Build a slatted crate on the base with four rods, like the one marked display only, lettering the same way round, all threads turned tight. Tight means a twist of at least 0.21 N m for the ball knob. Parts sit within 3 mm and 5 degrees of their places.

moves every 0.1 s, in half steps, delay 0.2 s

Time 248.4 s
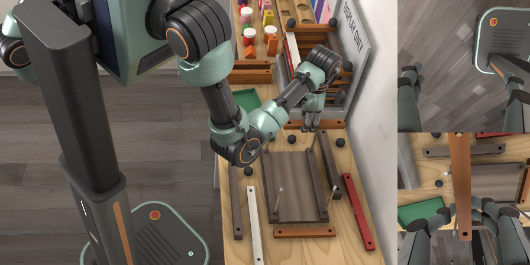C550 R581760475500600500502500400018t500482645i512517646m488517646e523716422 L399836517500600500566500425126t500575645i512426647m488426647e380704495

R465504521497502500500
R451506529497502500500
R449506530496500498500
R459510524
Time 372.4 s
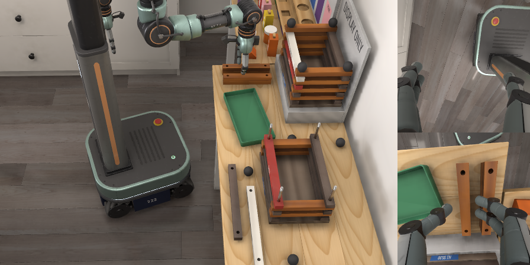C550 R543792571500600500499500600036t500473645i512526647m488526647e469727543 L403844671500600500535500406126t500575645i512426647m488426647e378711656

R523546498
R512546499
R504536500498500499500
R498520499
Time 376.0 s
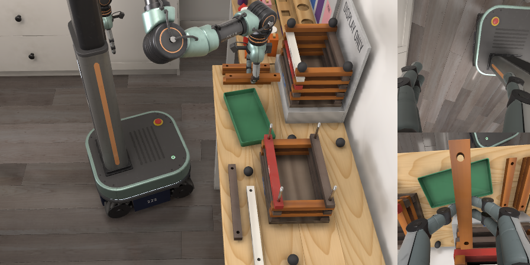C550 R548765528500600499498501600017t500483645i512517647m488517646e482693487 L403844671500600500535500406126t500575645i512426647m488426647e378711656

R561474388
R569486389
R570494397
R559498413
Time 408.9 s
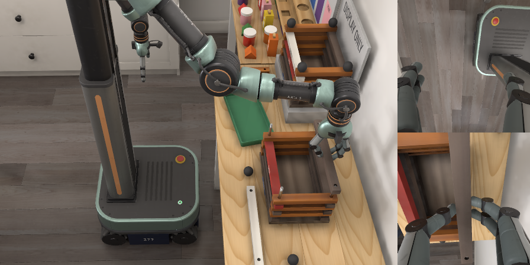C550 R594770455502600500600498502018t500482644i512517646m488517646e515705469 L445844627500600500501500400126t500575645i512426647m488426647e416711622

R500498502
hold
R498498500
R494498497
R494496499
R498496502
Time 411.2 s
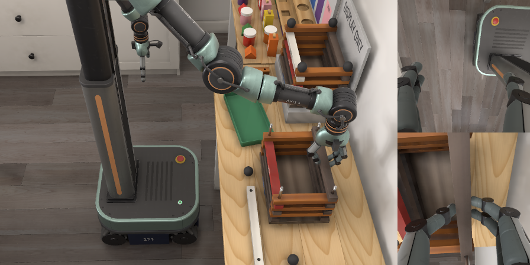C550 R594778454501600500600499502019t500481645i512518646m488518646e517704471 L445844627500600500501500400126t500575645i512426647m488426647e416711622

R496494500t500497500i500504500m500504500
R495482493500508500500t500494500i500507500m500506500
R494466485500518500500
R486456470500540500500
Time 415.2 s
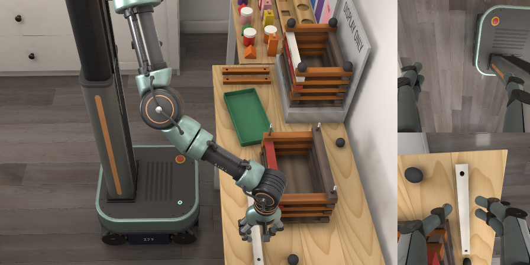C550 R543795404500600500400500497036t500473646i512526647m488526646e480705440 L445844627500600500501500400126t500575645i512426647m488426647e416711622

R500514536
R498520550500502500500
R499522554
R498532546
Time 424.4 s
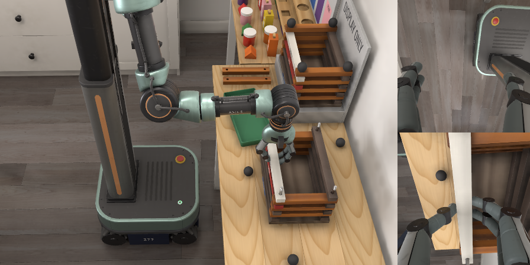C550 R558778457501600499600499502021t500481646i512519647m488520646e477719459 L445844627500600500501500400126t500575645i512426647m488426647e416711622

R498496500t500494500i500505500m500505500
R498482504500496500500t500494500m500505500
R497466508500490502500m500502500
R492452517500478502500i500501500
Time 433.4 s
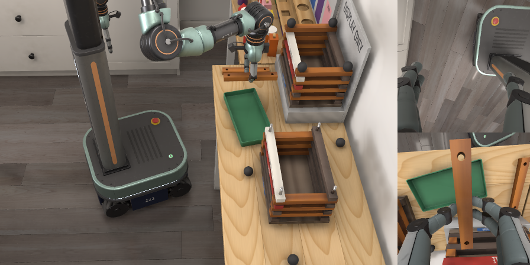C550 R547769534500600500498500600017t500484645i512518647m488518646e479698492 L399844672500600500535500406126t500575645i512426647m488426647e374711657

R546464398
R559476395
R564488398
R566494403498498499500
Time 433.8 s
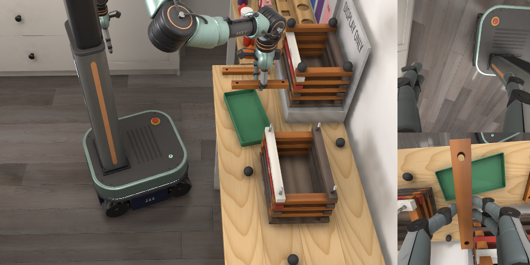C550 R554761513500600500498500600017t500484645i512518647m488518646e488674481 L399844672500600500535500406126t500575645i512426647m488426647e374711657

R557496415
R541498438
R526500462
R515500481
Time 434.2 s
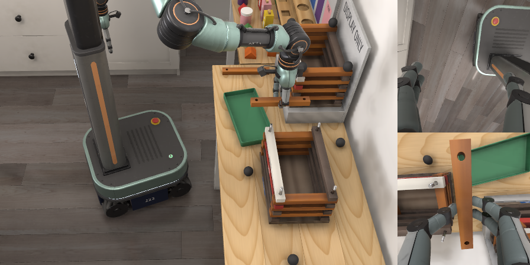C550 R566760495500600500498500600017t500484645i512518647m488518646e491678484 L400844672500600500535500406126t500575645i512426647m488426647e374711657

R507498490
R502496496
hold
hold
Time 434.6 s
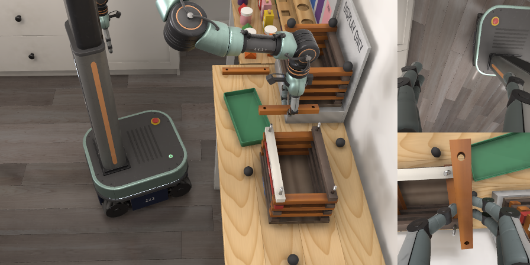C550 R570760489500600500498500600017t500484645i512518647m488518646e493682486 L399844672500600500535500406126t500575645i512426647m488426647e374711657

hold
Rt500527486m500476489
hold
R498496504
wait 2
R501498498
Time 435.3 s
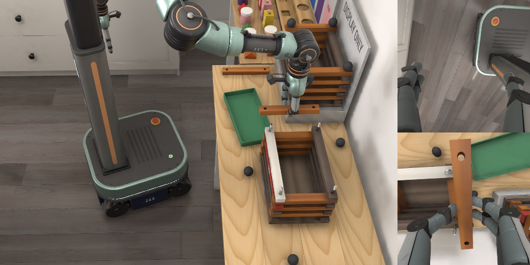C550 R570760489500600499498501600017t500484645i512518647m488518646e493682486 L400844672500600500535500406126t500575645i512426647m488426647e374711657

R511502483502502501500
R521508468504502500500
R525512465
R519514472503500499500
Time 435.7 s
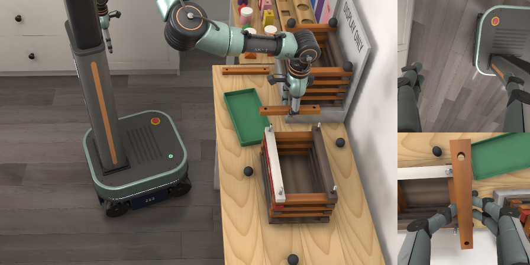C550 R571760488500600500498500600017t500484645i512518647m488518646e494683487 L399844672500600500535500406126t500575645i512426647m488426647e374711657

R511516483
R503516495
R499514502
R496512503
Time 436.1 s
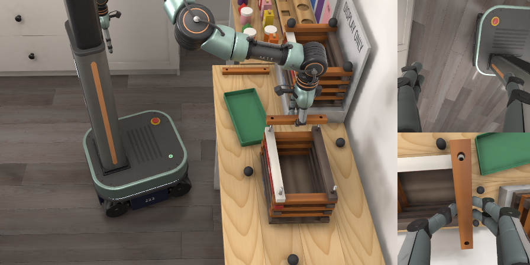C550 R575763482500600503499497600017t500484645i512518647m488518646e499687492 L400844672500600500535500406126t500575645i512426647m488426647e374711657

R496514503
R499516502
R500514500
R499512502
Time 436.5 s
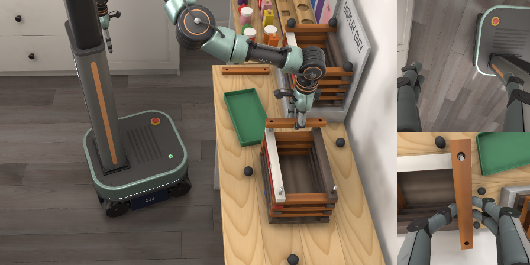C550 R575767482500600502499498600017t500484645i512518647m488518646e499689494 L399844672500600500535500406126t500575645i512426647m488426647e374711657

hold
hold
hold
R496504503
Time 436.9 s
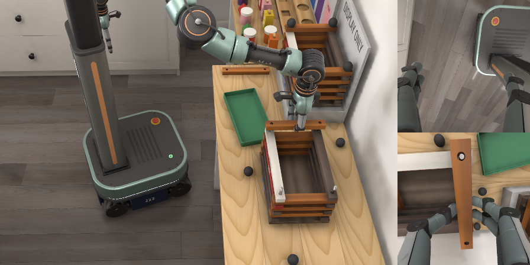C550 R576769482500600502498498600017t500484645i512518646m488518646e500691496 L399844672500600500535500406126t500575645i512426647m488426647e374711657

R494502503
R497502501
R504502497
R503500499
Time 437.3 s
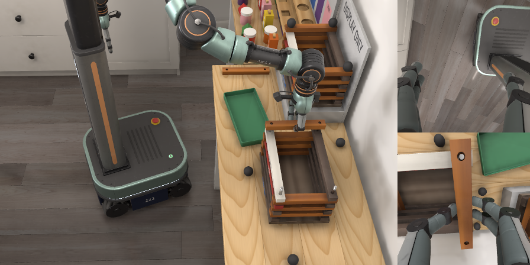C550 R575769482500600502499498600017t500484645i512518647m488518646e500691495 L399844672500600500535500406126t500575645i512426647m488426647e374711657

R497498501
hold
hold
hold
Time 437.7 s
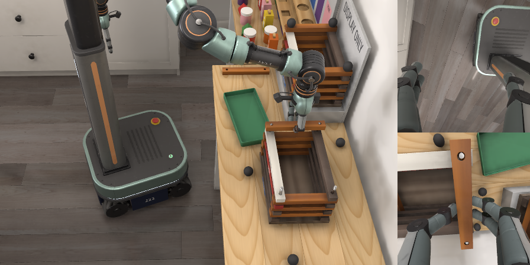C550 R576770482500600502499498600017t500484645i512518647m488518646e500691496 L400844672500600500535500406126t500575645i512426647m488426647e374711657

hold
R499504502
R499512502
R497518501
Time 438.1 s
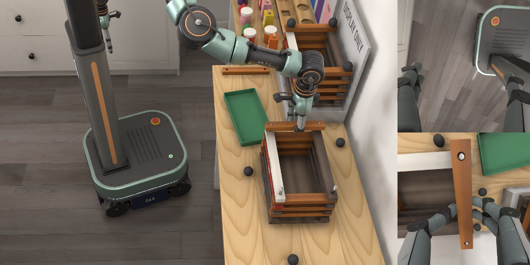C550 R575770482500600502499498600017t500484645i512518647m488518646e500691496 L399844672500600500535500406126t500575645i512426647m488426647e374711657

R497516501
R497510501
hold
hold
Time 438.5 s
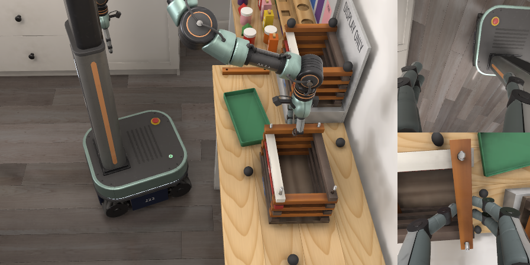C550 R575773482500600502499498600017t500484645i512518646m488518646e501693498 L400844672500600500535500406126t500575645i512426647m488426647e374711657

Rt500514494i500486495m500487495
R500500500497500501500t500501500i500499500m500499500
Rt500499500i500501500m500501500
R500498500500500500500t500498500i500503500m500503500
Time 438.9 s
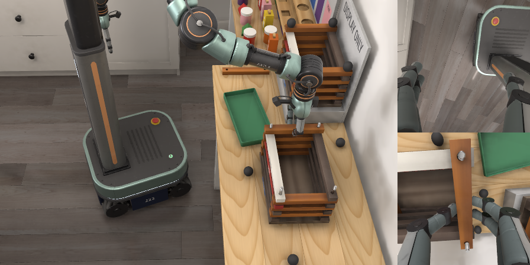C550 R575773482500600502499498600018t500483645i512518647m488518646e501693498 L399844672500600500535500406126t500575645i512426647m488426647e374711657

Rt500497500i500503500m500503500
R499496502t500493500i500506500m500506500
R497478505t500493500m500506500
R494462515m500503500
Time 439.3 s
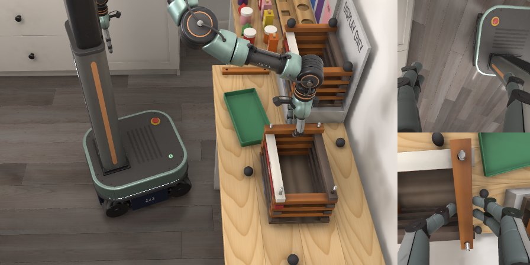C550 R575773482500600502499498600028t500478645i512523647m488523646e501693498 L400844672500600500535500406126t500575645i512426647m488426647e374711657

R487462534
R478474556t500499500
R472488580
R468500596
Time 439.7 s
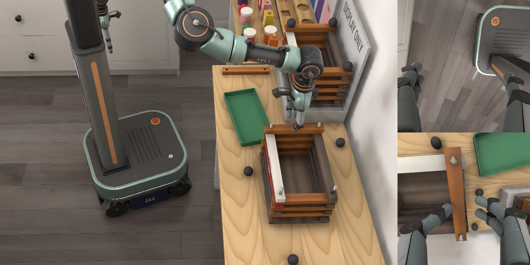C550 R573767488500600502499498600036t500473645i512526647m488526646e496690493 L400844672500600500535500406126t500575645i512426647m488426647e374711657

R464506610
R463508616
R460510621
R460512621500500500500
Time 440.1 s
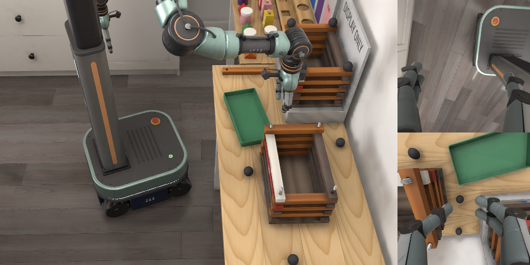C550 R568768506500600502499498600036t500473645i512526647m488526646e492692492 L399844672500600500535500406126t500575645i512426647m488426647e374711657

R462518618
R464526619
R464532614
R465538612499500502500
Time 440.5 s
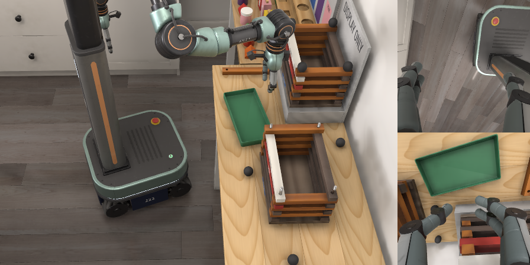C550 R560771531500600501499499600036t500473645i512526647m488526646e486704500 L399844672500600500535500406126t500575645i512426647m488426647e374711657

R463546611
R464550610498500499500
R465552608
R466550606
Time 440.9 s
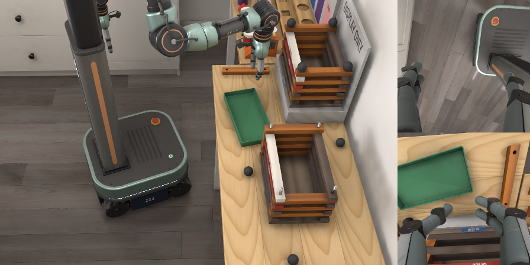C550 R552780554499600501499499600036t500473645i512526647m488526646e480719521 L400844672500600500535500406126t500575645i512426647m488426647e374711657

R467548602
R468546596
R477536571
R484524544
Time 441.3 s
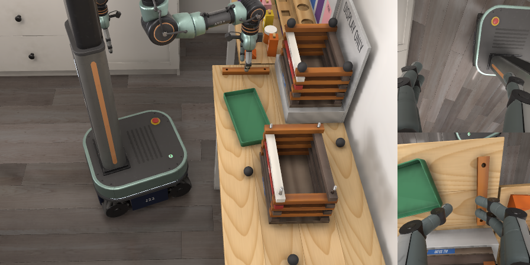C550 R545791576500600500499500600036t500473645i512526647m488526646e472726545 L399844672500600500535500406126t500575645i512426647m488426647e374711657

R490512524500500500500
R495506513
hold
hold
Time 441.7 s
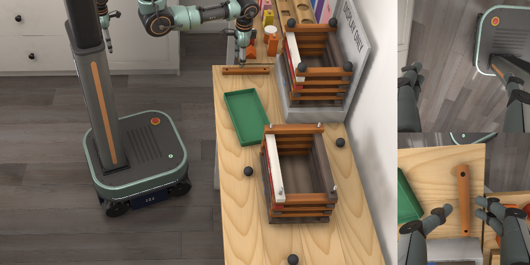C550 R542795585500600500499500600036t500473645i512526647m488526646e469727556 L399844672500600500535500406126t500575645i512426647m488426647e374711657

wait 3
R499500497
hold
R499500497
hold
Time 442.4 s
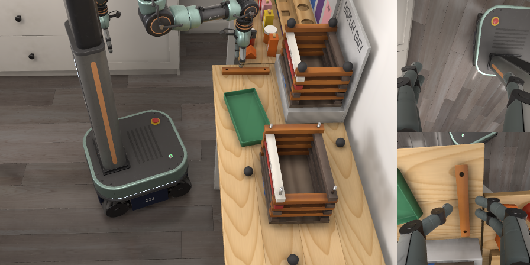C550 R542796585500600500499500600036t500473645i512526647m488526646e469727557 L399844672500600500535500406126t500575645i512426647m488426647e374711657

hold
R514512498
R528524499
R530538498
R525546499
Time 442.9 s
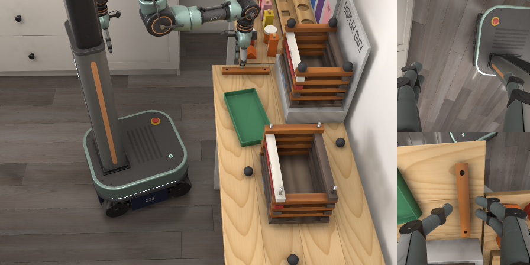C550 R545798585500600500499500600036t500473645i512526647m488526646e472727556 L399844672500600500535500406126t500575645i512426647m488426647e374711657

R512546499
R504538500500500500500
R498520499
hold
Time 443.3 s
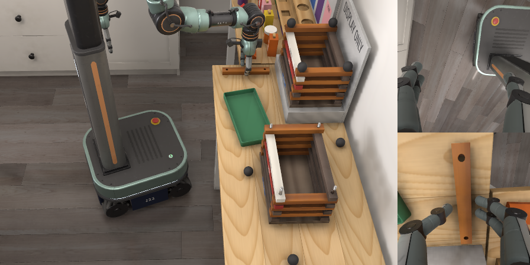C550 R548807584499600500499500600036t500473645i512526647m488526646e478726557 L400844672500600500535500406126t500575645i512426647m488426647e374711657

hold
hold
Rt500504500i500495500m500496500
Ri500494500m500495500
Rt500504500i500494500
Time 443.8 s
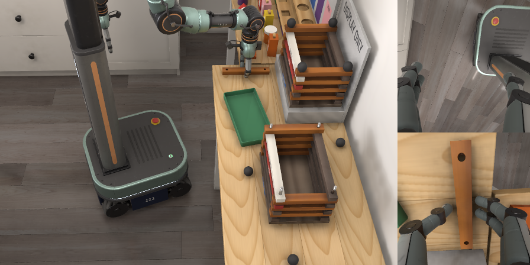C550 R548808584500600500499500600036t500473645i512526647m488526646e478726558 L399844672500600500535500406126t500575645i512426647m488426647e374711657

Rt500504500i500494499m500495500
Rt500504500i500494499m500495500
Rt500504500i500495500m500495500
Rt500499500i500501500m500495500
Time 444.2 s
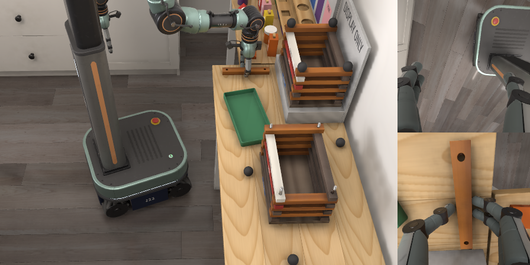C550 R548808584500600500499500600024t500479645i512519647m488520646e478726558 L399844672500600500535500406126t500575645i512426647m488426647e374711657

Rt500505499i500497499m500497499
Rt500517493i500487495m500489495
Rt500527487i500480492m500481492
R500496500t500529485i500477490m500478490
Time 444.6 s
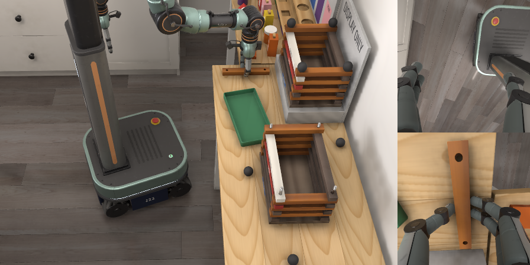C550 R548808584500600500499500600022t500479646i512518647m488517647e478726558 L399844672500600500535500406126t500575645i512426647m488426647e374711657

R498482495
R497464489i500477490m500478490
R491456473
R489454456
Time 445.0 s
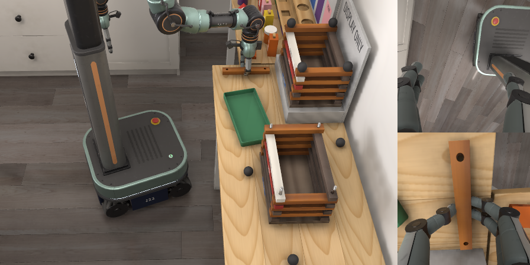C550 R548807584500600500499500600018t500482644i512517646m488517646e477726557 L400844672500600500535500406126t500575645i512426647m488426647e374711657

R482452434
R479446419
R475440408
R475442408
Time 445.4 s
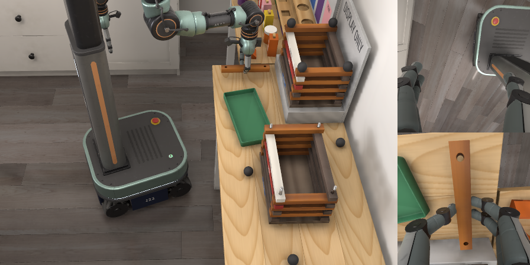C550 R546796574500600500499500600018t500482644i512517646m488517646e471726544 L399844672500600500535500406126t500575645i512426647m488426647e374711657

R477444414
R479450424
R483460442
R489472461
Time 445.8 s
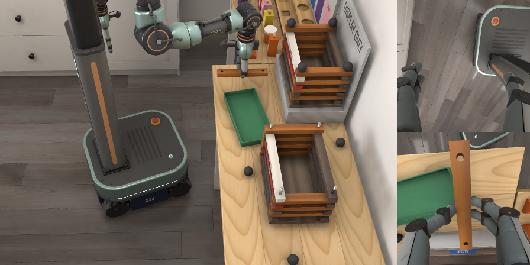C550 R541785556500600500499500600018t500482644i512517646m488517646e468721521 L399844672500600500535500406126t500575645i512426647m488426647e374711657

R495486479
hold
hold
hold
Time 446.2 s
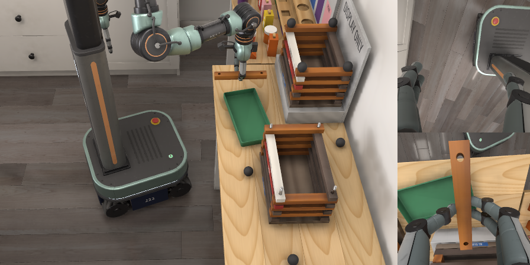C550 R539780548500600500499500600018t500482644i512517646m488517646e468717513 L399844672500600500535500406126t500575645i512426647m488426647e374711657

hold
hold
B499497500
B495487500
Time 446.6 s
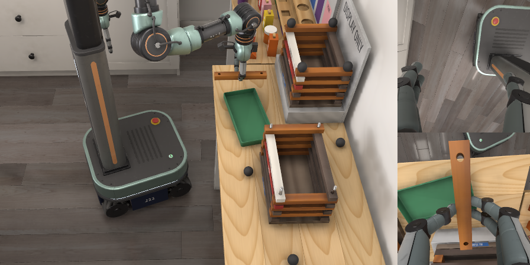C550 R539780548500600500499500600018t500482644i512517646m488517646e468717513 L399844672500600500535500406126t500575645i512426647m488426647e374711657

B490473500
B485460501
B481450501
B478442501
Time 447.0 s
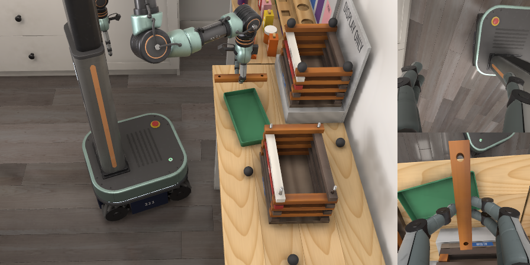C550 R539780543500600499499501600018t500482644i512517646m488517646e468717508 L399844666500600499535499406126t500575645i512426647m488426647e374711652

B478440500
R498498499 B479444500
B481450500
B484458501
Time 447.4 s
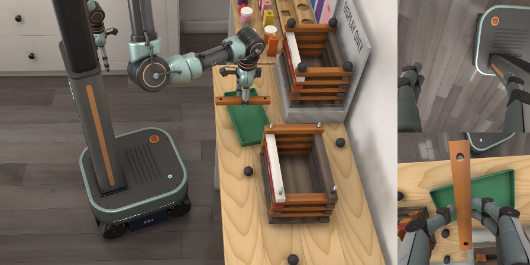C550 R539780515500600500499500600018t500482644i512517646m488517646e469717484 L399843639500600500536500407126t500575645i512426647m488426647e374711627

B489471501
B494485500
hold
hold
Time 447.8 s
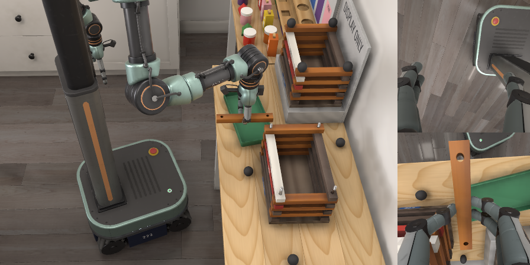C550 R539780498500600500498500600018t500482644i512517646m488517646e469717465 L399843622500600501536501407126t500575645i512426647m488426647e374711608

hold
hold
hold
hold
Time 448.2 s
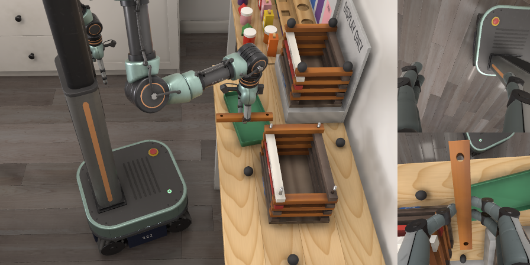C550 R539780500500600500498500600018t500482644i512517646m488517646e468717464 L399844623500600500536500407126t500575645i512426647m488426647e374711607

hold
hold
hold
R505480491
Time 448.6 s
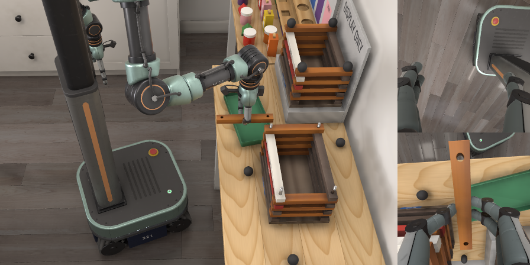C550 R539780499500600500498500600018t500482644i512517646m488517646e469717463 L399844622500600500536500407126t500575645i512426647m488426647e374711607

R512460477
R519434458
R526418446
R527412444
